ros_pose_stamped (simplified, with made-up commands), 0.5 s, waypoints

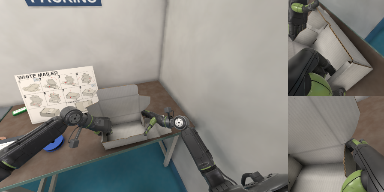R 468 -128 906, 3 90 -44, 99 -9 -10, 96, tips 26 -37 106, 22 128 107, 4 131 108, -13 131 105, -31 126 83. L 475 65 889, 22 7 -97, 12 99 10, 6, tips 15 -29 124, 17 -54 122, 6 -45 58, -10 -43 56, -22 -41 51. Base. Head -18 40. Camera 98 -27 1428, 73 -24 -64, -31 -95 0
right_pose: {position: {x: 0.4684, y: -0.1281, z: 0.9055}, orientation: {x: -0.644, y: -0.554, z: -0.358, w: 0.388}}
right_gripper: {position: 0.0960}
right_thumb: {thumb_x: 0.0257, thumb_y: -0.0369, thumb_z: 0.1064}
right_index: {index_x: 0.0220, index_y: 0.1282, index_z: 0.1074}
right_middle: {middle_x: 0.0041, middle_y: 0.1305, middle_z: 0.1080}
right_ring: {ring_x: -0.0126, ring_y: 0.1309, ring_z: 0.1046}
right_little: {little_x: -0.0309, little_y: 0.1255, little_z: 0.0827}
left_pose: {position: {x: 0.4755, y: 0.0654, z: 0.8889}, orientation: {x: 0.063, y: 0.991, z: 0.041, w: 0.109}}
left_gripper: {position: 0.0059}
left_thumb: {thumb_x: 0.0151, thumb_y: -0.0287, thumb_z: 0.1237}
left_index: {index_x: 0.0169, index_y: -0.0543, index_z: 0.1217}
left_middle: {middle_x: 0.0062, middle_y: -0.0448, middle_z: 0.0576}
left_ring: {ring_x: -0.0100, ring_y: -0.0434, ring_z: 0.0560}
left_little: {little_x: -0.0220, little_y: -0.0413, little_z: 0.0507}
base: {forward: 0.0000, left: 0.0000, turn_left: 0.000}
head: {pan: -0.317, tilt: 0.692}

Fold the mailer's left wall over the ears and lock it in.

right_pose: {position: {x: 0.4702, y: -0.1274, z: 0.9027}, orientation: {x: -0.639, y: -0.560, z: -0.365, w: 0.380}}
right_thumb: {thumb_x: 0.0055, thumb_y: -0.0341, thumb_z: 0.1069}
right_index: {index_x: 0.0224, index_y: 0.1277, index_z: 0.1081}
right_little: {little_x: -0.0312, little_y: 0.1258, little_z: 0.0825}
left_pose: {position: {x: 0.4780, y: 0.0641, z: 0.8846}, orientation: {x: 0.063, y: 0.991, z: 0.033, w: 0.111}}
left_gripper: {position: 0.0000}
left_thumb: {thumb_x: 0.0161, thumb_y: -0.0437, thumb_z: 0.1197}
left_index: {index_x: 0.0169, index_y: -0.0513, index_z: 0.1207}
left_middle: {middle_x: 0.0069, middle_y: -0.0447, middle_z: 0.0626}
left_ring: {ring_x: -0.0102, ring_y: -0.0431, ring_z: 0.0562}
left_little: {little_x: -0.0212, little_y: -0.0413, little_z: 0.0515}
base: {forward: -0.0001, left: 0.0001, turn_left: 0.000}
